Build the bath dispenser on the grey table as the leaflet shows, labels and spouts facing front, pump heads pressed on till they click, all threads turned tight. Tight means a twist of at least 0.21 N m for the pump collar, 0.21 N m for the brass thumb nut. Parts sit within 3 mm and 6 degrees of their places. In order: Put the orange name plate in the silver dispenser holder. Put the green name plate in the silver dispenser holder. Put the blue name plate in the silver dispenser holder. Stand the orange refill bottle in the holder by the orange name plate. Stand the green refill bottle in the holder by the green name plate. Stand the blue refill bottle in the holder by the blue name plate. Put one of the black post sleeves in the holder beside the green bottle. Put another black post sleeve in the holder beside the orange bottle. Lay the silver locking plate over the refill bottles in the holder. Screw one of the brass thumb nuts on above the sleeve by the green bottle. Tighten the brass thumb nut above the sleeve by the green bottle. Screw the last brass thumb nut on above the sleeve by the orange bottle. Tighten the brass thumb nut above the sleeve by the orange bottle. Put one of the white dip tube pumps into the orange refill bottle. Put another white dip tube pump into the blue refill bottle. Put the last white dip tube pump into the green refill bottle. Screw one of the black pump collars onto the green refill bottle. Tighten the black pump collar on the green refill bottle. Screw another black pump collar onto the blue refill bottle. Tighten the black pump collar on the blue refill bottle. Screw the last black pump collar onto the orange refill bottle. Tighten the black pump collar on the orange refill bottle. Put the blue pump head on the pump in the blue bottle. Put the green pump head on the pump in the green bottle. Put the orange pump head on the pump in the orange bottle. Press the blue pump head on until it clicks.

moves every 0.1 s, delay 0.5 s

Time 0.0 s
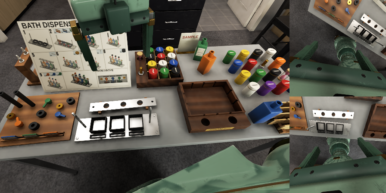C555 R485552308500600500592500539110e556500322 L413544277500600500592500539110e374504219 E478555

hold
R501496499 L501496499e501495498
R501488499e501489496 L501488498e504484495
R501480498501500500500e502481493 L501480498501500500500e506474492
R501475498e501477492 L501475498e507470493
R500475499e501476492 L500475499e507470495
R500479501e501478493 L500479501e506472496
R500487501e501483496 L499486502e504478498
R500495501499500500500 L500495501499500500500e502488499
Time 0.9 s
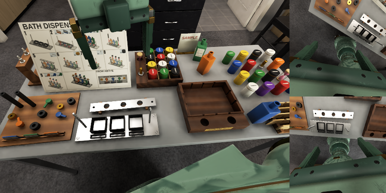C555 R484551309500600500592500539110e556501322 L413543278500600500592500539110e374504219 E478555

hold
hold
hold
hold
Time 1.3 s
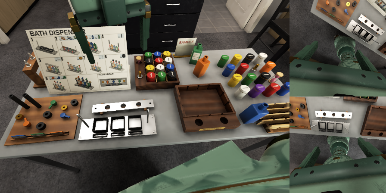C555 R483551313500600500592500539110e555500323 L411543282500600501592500540110e376501220 E478555

B501499500
B504495497
B510488494
B515481491
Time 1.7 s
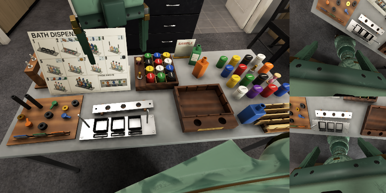C555 R483552314500600499592500539110e555500323 L410544283500600500592500539110e376500220 E478555

R502501502 B518478490
B518479490
B514483492
B508490496
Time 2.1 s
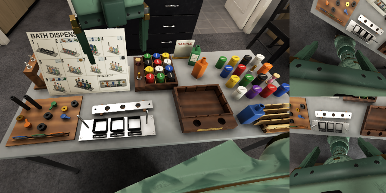C555 R483552314500600500592500539110e554500323 L411544283500600500592500539110e376500220 E478555

hold
hold
hold
hold
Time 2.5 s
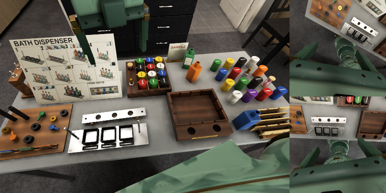C555 R482553314500600499592500539110e553500322 L410544283500600500592500539110e375500219 E478555

hold
hold
hold
hold
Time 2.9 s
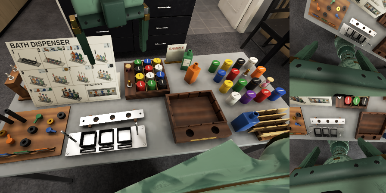C555 R482552314500600499592500539110e555500324 L410544283500600500592500539110e376500221 E478555

hold
R512501505500503500500 L497511499501502500460
R526502511500507500500 L493525498502504501460
R540503517500511500500 L489540498503506501460
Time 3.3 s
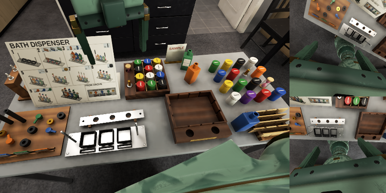C555 R482552314500600499592500539110e555500323 L410544283500600500592500539110e376500221 E478555

R550504521500514500500 L488549498504506501482
R555505524500516500500 L487555498504507501500
R557506524500516500500 L487556498504507501500
R557507524500516499500 L488557498504506501500
R557508525500516499500 L489558498504506501500
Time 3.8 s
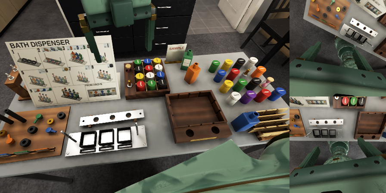C555 R487553316500600499594500535110e560501324 L409549283499600501593500537078e374503220 E478555

R557509525500516499500 L490558498504505501500
R557510525500516499500 L491558498503505500500
R557511524501515499500 L492558498503504500500
R556513524501515499500 L493558499503503500500
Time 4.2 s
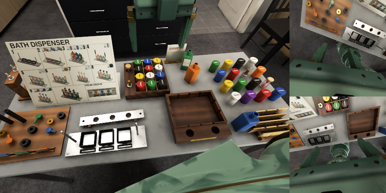C555 R509555326499600499599501514110e582506321 L403572282498600506596500528060e368518216 E478555

R555516524500516499500 L495558499502503500500e500520505
R553520523500515498500 L496556499502502500500e501517508
R543524519500512498500 L498546500e501516507
R530524513501508499500 L499533500501501500500e502514508
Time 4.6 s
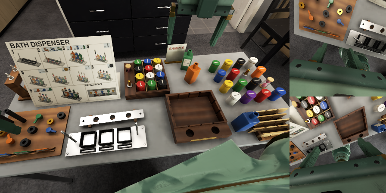C555 R532559337499600499600501491110e601513313 L399597281498599510598500520060e366531213 E478555

R515516507501504499500 L499518500
R506506502
hold
hold
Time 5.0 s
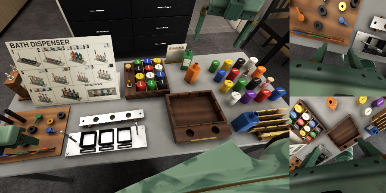C555 R555566347499600500595501469110e613522305 L396621281498599513599500516060e366539215 E478555

hold
hold
L499513501500499501500
L498526502
